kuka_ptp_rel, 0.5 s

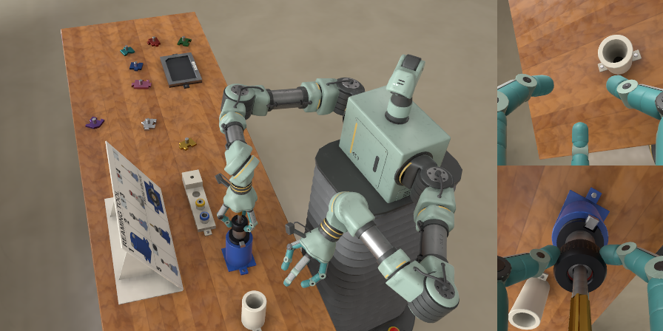R joints 99 14 -90 87 -119 113 48, 515 -16 178, 0 0 -100, -98 21 0, 43, tips 0 -29 146, 26 15 146, -25 15 146. L joints 92 55 -71 133 -153 121 -60, 493 255 249, 60 5 -80, 1 -100 -6, 58, tips 0 37 147, 32 -19 147, -32 -18 147. Torso joints 362. Base. Camera 1001 939 1510, -33 -62 -71, -90 44 3

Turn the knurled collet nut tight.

R: PTP_REL {A1 -4.83, A2 -0.61, A3 7.40, A4 -0.23, A5 -10.45, A6 9.53, A7 55.81}
R: GRIP(28.2)
L: PTP_REL {A1 -0.05, A2 0.03, A3 0.01, A4 -0.01, A5 0.00, A6 -0.06, A7 0.00}
